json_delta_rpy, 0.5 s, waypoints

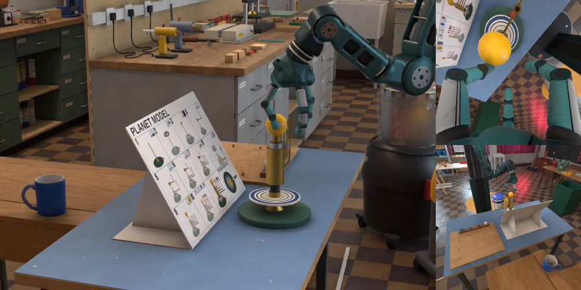R 421 201 243, -2 0 -100, -100 -2 2, 64, tips 0 -37 152, 37 21 152, -36 21 153. Base. Camera 176 1817 647, 24 -93 -27, -97 -25 0

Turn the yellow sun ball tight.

{"arm": {"position": {"x": 10.8, "y": -57.1, "z": 2.0}, "rotation": {"roll": 0.3, "pitch": 0.0, "yaw": -0.4}, "grip": 0.47, "thumb": {"thumb_x": 0.0, "thumb_y": -7.9, "thumb_z": 0.1}, "index": {"index_x": 0.4, "index_y": -0.2, "index_z": 0.0}, "middle": {"middle_x": -1.1, "middle_y": 0.6, "middle_z": 0.0}}}
